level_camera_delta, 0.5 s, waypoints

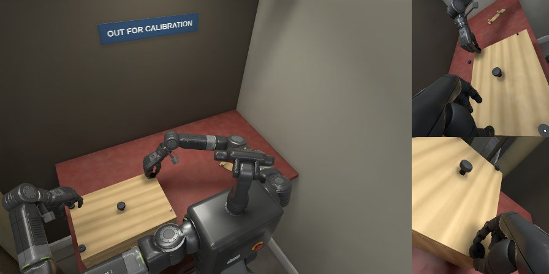R -171 1065 808, 0 100 1, -91 0 -41, 9, tips 8 29 124, 22 62 125, 7 45 70, -10 43 61, -21 41 56. L -419 923 516, 0 100 0, -59 0 -81, 28, tips 15 -17 124, 15 -77 126, 7 -43 74, -10 -40 66, -22 -39 60. Base. Camera 2026, 6 69 72, 100 -9 0

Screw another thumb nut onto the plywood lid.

R500500501499500501505t509495500i493505500m500500500r500500500l501500499 L500500501500501500501t500500500i500500500m500500500r500500500l500500500 B500500500
